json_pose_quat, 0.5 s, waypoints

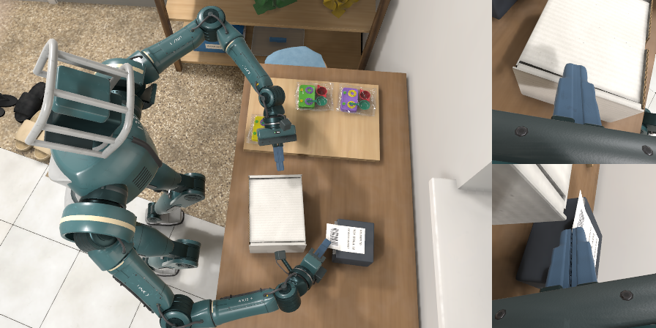R 648 -187 86, 54 77 -34, 19 28 94, 0. L 509 29 149, 15 -81 -57, -98 -19 1, 0. Base. Camera 471 -474 1319, -5 40 -92, 100 5 -3
{"right": {"position": [0.648, -0.187, 0.086], "rotation": [0.178, 0.244, 0.780, 0.548], "gripper": 0.000}, "left": {"position": [0.509, 0.029, 0.149], "rotation": [0.299, 0.685, -0.561, 0.355], "gripper": 0.000}, "base": [0.000, 0.000, 0.000]}

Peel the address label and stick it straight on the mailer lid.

{"right": {"position": [0.643, -0.187, 0.121], "rotation": [0.170, 0.250, 0.783, 0.543]}, "left": {"position": [0.510, 0.028, 0.148], "rotation": [0.300, 0.685, -0.562, 0.355]}}
